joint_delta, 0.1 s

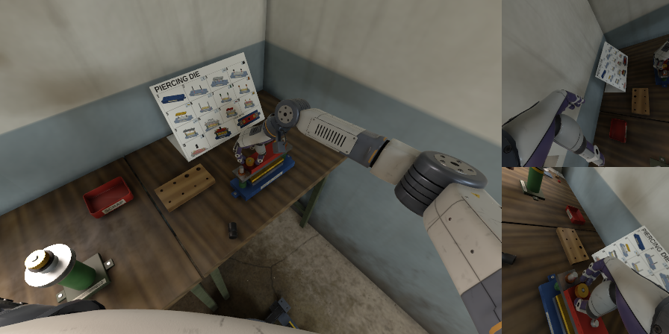R joints 71 12 -81 68 93 -55 -39, 584 86 989, 3 2 -100, 6 100 2, 32, tips 15 23 125, 23 71 126, 7 71 125, -10 40 66, -21 39 60. L joints -1 86 58 103 92 -110 11, 358 515 1380, 0 0 -100, -100 0 0, 96, tips 15 12 123, 21 -106 124, 4 -106 125, -13 -107 122, -28 -104 102. Torso joints 812. Base. Head 9 51. Camera 126 12 1518, 63 10 -77, 16 -99 0

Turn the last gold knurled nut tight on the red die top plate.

R500499500497500499502497t500503500i500496500m500498500r500500500l500500500 B500500500
